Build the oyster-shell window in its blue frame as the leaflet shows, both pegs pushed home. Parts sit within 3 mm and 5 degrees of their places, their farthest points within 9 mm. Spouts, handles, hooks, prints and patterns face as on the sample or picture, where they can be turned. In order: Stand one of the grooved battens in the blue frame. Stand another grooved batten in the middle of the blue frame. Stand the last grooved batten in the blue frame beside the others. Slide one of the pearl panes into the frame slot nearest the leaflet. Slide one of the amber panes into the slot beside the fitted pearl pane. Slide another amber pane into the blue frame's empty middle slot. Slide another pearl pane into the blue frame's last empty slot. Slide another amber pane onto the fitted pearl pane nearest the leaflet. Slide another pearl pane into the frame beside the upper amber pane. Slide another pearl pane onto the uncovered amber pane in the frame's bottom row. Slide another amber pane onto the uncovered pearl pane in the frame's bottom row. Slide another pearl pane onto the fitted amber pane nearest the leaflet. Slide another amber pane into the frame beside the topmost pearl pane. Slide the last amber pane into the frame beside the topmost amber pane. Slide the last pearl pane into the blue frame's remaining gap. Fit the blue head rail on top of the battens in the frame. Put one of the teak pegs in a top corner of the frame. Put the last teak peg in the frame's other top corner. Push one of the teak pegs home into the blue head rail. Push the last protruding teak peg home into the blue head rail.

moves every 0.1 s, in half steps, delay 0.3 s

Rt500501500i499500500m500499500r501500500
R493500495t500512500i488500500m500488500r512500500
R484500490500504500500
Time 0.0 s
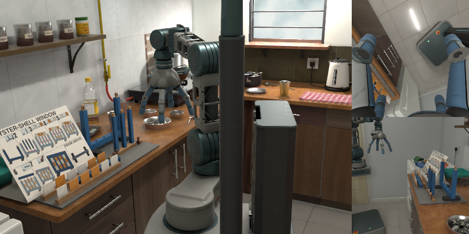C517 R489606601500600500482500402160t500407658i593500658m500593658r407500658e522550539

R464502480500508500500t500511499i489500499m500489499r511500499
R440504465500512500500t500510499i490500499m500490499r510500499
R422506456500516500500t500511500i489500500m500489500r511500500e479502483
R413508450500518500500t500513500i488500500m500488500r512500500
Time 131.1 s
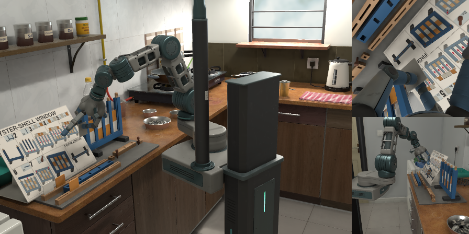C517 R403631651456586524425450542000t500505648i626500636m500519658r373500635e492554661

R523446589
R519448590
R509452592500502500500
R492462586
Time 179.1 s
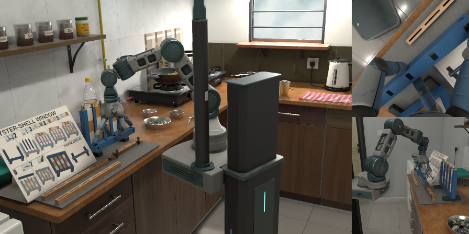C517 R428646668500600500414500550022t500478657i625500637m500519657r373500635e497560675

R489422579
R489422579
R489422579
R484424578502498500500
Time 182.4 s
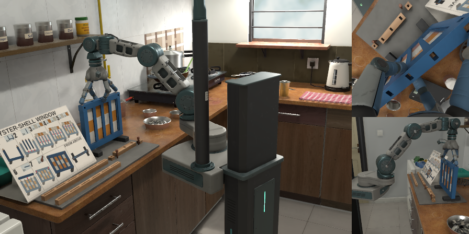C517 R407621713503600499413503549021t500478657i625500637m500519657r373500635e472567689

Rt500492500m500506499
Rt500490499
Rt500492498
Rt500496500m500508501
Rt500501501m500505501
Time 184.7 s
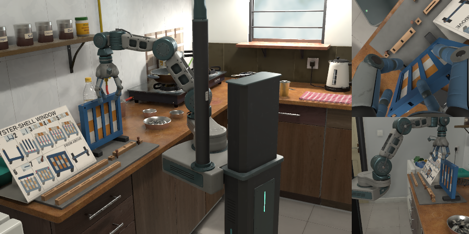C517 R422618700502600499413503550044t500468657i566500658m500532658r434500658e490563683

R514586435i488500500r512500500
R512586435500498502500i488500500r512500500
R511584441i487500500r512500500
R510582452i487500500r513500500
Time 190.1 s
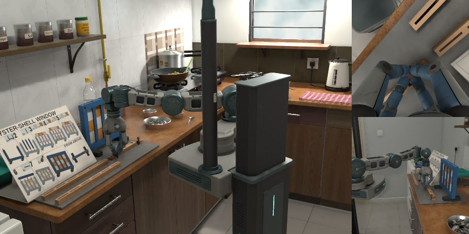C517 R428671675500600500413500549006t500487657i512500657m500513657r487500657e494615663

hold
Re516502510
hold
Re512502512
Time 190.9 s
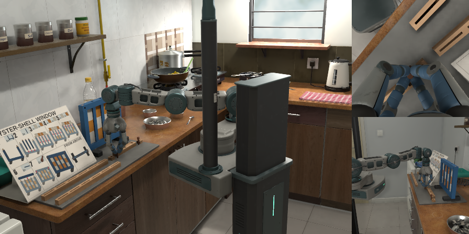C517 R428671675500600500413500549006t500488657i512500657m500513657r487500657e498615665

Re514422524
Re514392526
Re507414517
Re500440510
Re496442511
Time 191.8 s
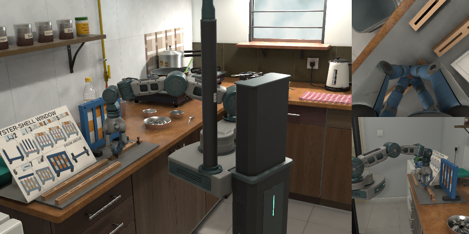C517 R428672675500600500413500549006t500488657i512500657m500513657r487500657e498591670

Re483456509
Re485454509
Re483456507
Re483460505
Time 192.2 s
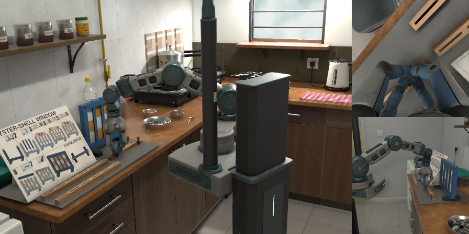C517 R428672675500600500413500549006t500488657i512500657m500513657r487500657e496581672

hold
R500498500
R500484500
R500472500502500502500e500462500
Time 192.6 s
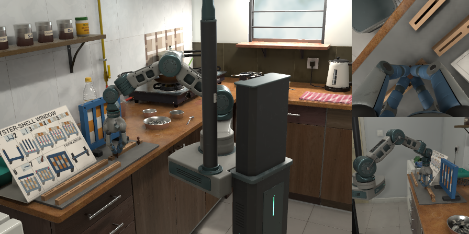C517 R428671675500600500413500549006t500488657i512500657m500513657r487500657e493574673

R496462501506500509500
R494456499511500516500
R494456499514500524500
R489462498517500530500
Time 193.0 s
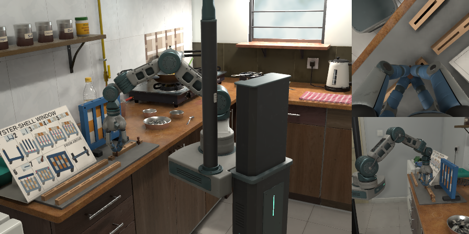C517 R428667675498600501413498549006t500488657i512500657m500513657r487500657e494568672

R488466498520500533500
R489466498520500533500
R489464498520500533500
R488466498520500533500
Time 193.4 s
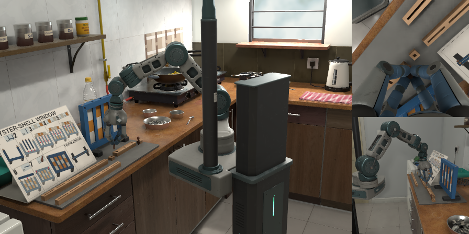C517 R425659675480597511415477548006t500488657i512500657m500513657r487500657e504562668

R488466498520500533500
R488466498520500533500
R488466498520500533500
R488468498520500535500i468499477m500469477r532499478
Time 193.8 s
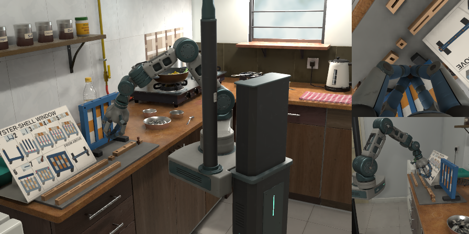C517 R422651675457587525424450543006t500488657i512500657m500513657r487500657e513559663

R488468500520500535500e503496483
R488468500520502533500e489496484
R484468501520502533500e481498481
R486468498520500533500e471504474
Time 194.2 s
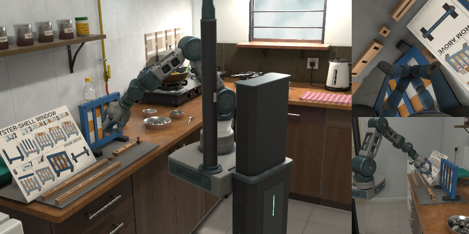C517 R419644675437569536440427534006t500488657i512500657m500513657r487500657e516558660

R488468498520500533500e466512469
R486470500520500533500
R486470500520500533500
R486468500520502535500
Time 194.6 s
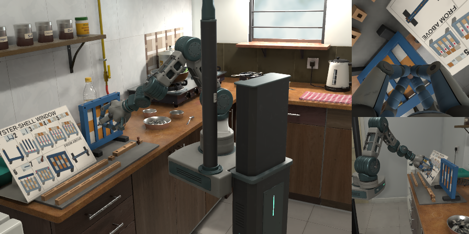C517 R416636675423546544460411523006t500488657i512500657m500513657r487500657e511558655

R486470500520502535500t500520487i468499476r531499478
R484472501517500532500i468499476r531499478
R481478505514500524500i468499477r531499478
R478486512511500518500t500520488i468499477r532499478
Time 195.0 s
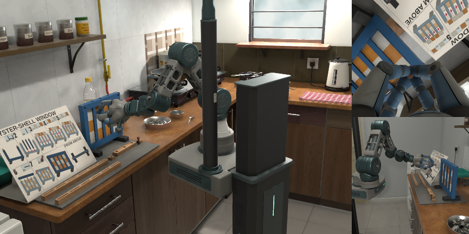C517 R412628675415519549483402509006t500488657i512500657m500513657r487500657e504566647

R476494514i468499477r532499478
R480498513i468499477r532499478
Ri468499477r532499478
Ri468499477r532499478
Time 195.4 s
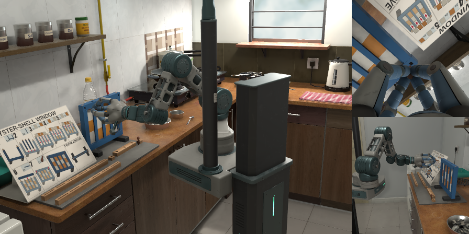C517 R408623676413501549499400500006t500488657i512500657m500513657r487500657e498573644

R500500500i468499477r532499478
Ri468499477r532499478
R498500502i468499477r532499478
R496502503i468499477r532499478
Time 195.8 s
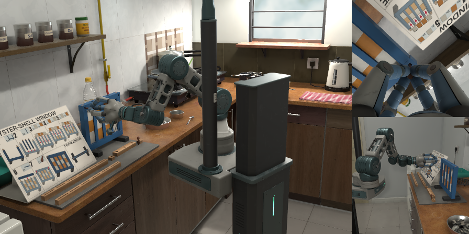C517 R406623678413500549500400500006t500488657i512500657m500513657r487500657e497573645

R493502505i468499477r532499478
R489500506i468499477r532499478
R489500506i468499477r532498478
R491500506i468498477r532498478
R493500505i468498477m500469477r531498478
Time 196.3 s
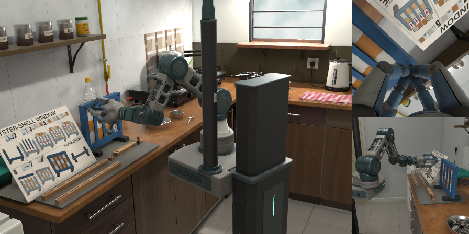C517 R405623678413500549500400500006t500488657i512500657m500513657r487500657e496574646

Ri468498477r531498478
R500500502i468498477r532498478
R502500500i468498477r532498478
R502500500i468498477r532498478
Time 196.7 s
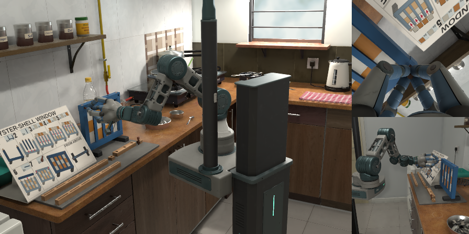C517 R403623679413500549500400500006t500488657i512500657m500513657r487500657e495574646

Ri468498477r532498478
R502498500i468498477r532498478
Ri468498477r532498478
R502500500i468498477r532498478
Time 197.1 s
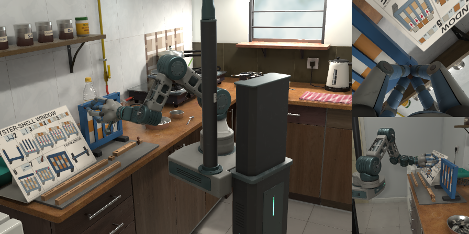C517 R403623679413500549500400500006t500488657i512500657m500513657r487500657e495574646

Rt500514492i476499485m500477485r523499486
Rt500504498i493500496m500493496r507500496
Rt500499500i501500500m500501500r499500500
Rt500497500i503500500m500503500r497500500
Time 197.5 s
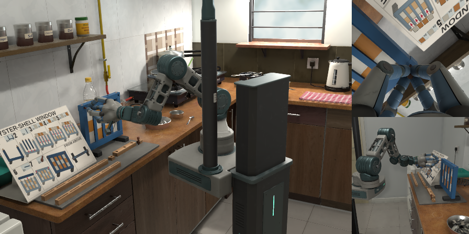C517 R404623679413500549500400500007t500487657i513500657m500513657r487500657e495574646

Rt500495500i506500500m500505500r495500500
Rt500494500i507500500m500506500r494500500
hold
Ri503500500r498500500
R502500498m500501500
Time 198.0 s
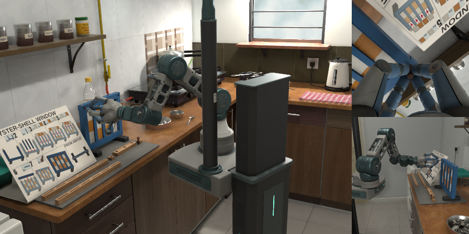C517 R404623679413500549500400500017t500482657i518500657m500518657r482500657e495574646

R507500495
R515500491
R522498488
R526500486
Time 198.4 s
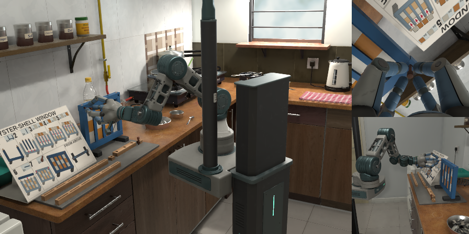C517 R404623678413500549500400500022t500479657i521500658m500521657r480500657e496574645

R522500486
R517500491
hold
R502500500
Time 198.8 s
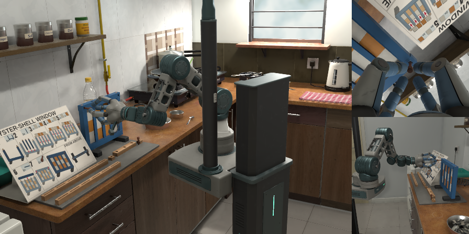C517 R409623676413500549500400500022t500479657i521500657m500521657r480500657e499573643

R500500500
hold
Rt500492500i507500500m500508500r492500500
R505502503497500496500t500489500i511500500m500511500r489500500
R510506509494500491500
R517512519491500483500
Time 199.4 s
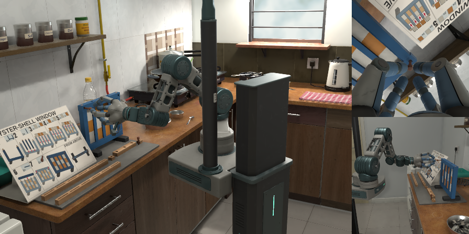C517 R410623675413500549500400500023t500479657i521500657m500521657r479500657e500573643

R523516527486502476500i502500500
R528518532483502470500
R532518531481500469500
R532520533480500467500e553442562
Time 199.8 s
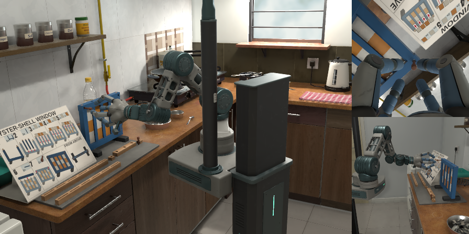C517 R413625678413510549491401505043t500469657i531500658m500531657r469500658e505566648

R532522533480500465500
R530522534480500465500
R532520533480500467500
R532520533480500467500
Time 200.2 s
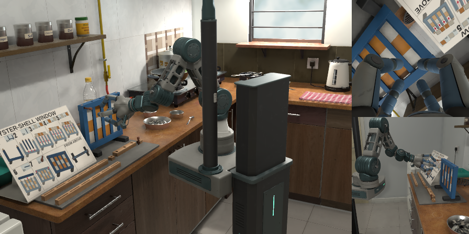C517 R420630685419536547469407518044t500468657i531500658m500531657r469500658e516555660

R530522534480500467500
R530520534480500467500
R530520534480500467500
R530522534480498467500
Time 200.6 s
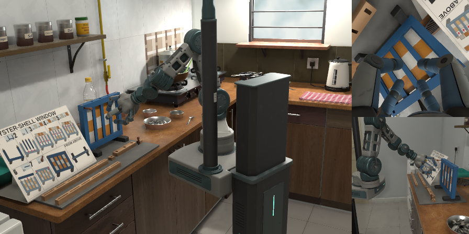C517 R427636692431561540447421530044t500468657i531500658m500532657r469500658e526551668

R528522534480500467500
R530522536480500467500
R530522536480500467500
R530522536481500469500
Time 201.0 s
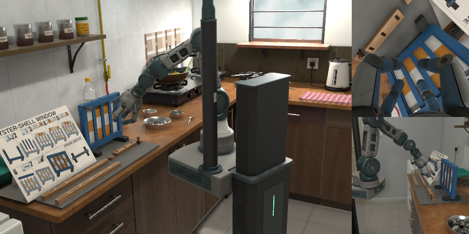C517 R433641699448580530430440540044t500468657i531500658m500532657r469500658e527551672

R528524534483500468500
R528524534482500466500
R528526534480500467500
R528536534481500469500
